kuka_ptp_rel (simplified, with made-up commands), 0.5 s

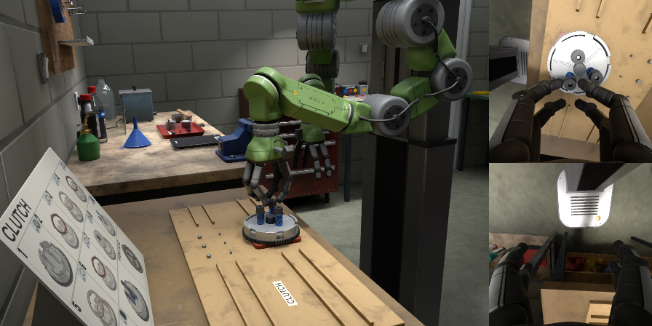R joints -48 -52 20 146 115 153 74, 149 -121 56, 0 0 -100, 0 100 0, 126, tips 18 -74 147, 18 74 147, -18 74 147, -18 -74 147. L joints -8 -37 88 60 59 -146 -105, 427 147 95, 0 0 -100, 99 14 0, 21, tips 19 18 147, 18 -19 147, -18 -14 146, -18 15 146. Torso joints 733. Base. Camera 820 993 430, -36 -90 -26, -92 38 -4

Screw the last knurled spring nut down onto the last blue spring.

R: PTP_REL {A1 0.04, A2 0.20, A3 -0.42, A4 0.08, A5 0.33, A6 -0.38, A7 0.28}
L: PTP_REL {A1 1.21, A2 2.88, A3 -0.70, A4 -2.83, A5 -0.60, A6 0.86, A7 37.28}
L: GRIP(0.4)
L: SET_thumb({thumb_x 0.4, thumb_y -6.4, thumb_z -2.4})
L: SET_index({index_x 0.0, index_y 10.1, index_z -3.9})
L: SET_middle({middle_x 0.0, middle_y 9.9, middle_z -4.1})
L: SET_ring({ring_x 0.0, ring_y -9.0, ring_z -3.9})
SET_torso({t1 0.9})
